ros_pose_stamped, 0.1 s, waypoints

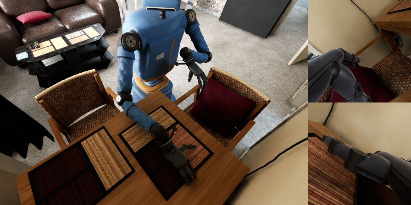R 774 -415 -10, 43 -1 -90, 90 -3 43, 50, tips 116 36 57, 29 102 125, 6 103 125, -18 107 121. L 437 51 14, 26 0 -97, -97 0 -26, 96, tips 17 13 122, 29 -106 123, 6 -107 125, -18 -107 121. Camera 842 -641 757, -49 38 -79, 63 77 -1
right_pose: {position: {x: 0.7735, y: -0.4152, z: -0.0104}, orientation: {x: 0.700, y: 0.680, z: 0.153, w: 0.157}}
right_gripper: {position: 0.0496}
right_thumb: {thumb_x: 0.1161, thumb_y: 0.0363, thumb_z: 0.0567}
right_index: {index_x: 0.0286, index_y: 0.1016, index_z: 0.1249}
right_middle: {middle_x: 0.0056, middle_y: 0.1032, middle_z: 0.1248}
right_ring: {ring_x: -0.0180, ring_y: 0.1070, ring_z: 0.1210}
left_pose: {position: {x: 0.4375, y: 0.0512, z: 0.0145}, orientation: {x: -0.700, y: 0.702, z: -0.092, w: 0.092}}
left_gripper: {position: 0.0960}
left_thumb: {thumb_x: 0.0169, thumb_y: 0.0127, thumb_z: 0.1219}
left_index: {index_x: 0.0291, index_y: -0.1060, index_z: 0.1235}
left_middle: {middle_x: 0.0056, middle_y: -0.1070, middle_z: 0.1246}
left_ring: {ring_x: -0.0180, ring_y: -0.1070, ring_z: 0.1210}

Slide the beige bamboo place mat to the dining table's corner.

right_pose: {position: {x: 0.7542, y: -0.4144, z: -0.0156}, orientation: {x: 0.704, y: 0.676, z: 0.149, w: 0.155}}
right_gripper: {position: 0.0507}
right_thumb: {thumb_x: 0.1162, thumb_y: 0.0362, thumb_z: 0.0575}
right_index: {index_x: 0.0296, index_y: 0.1085, index_z: 0.1220}
right_middle: {middle_x: 0.0056, middle_y: 0.1045, middle_z: 0.1241}
right_ring: {ring_x: -0.0180, ring_y: 0.1068, ring_z: 0.1211}
left_pose: {position: {x: 0.4376, y: 0.0511, z: 0.0145}, orientation: {x: -0.700, y: 0.702, z: -0.092, w: 0.092}}
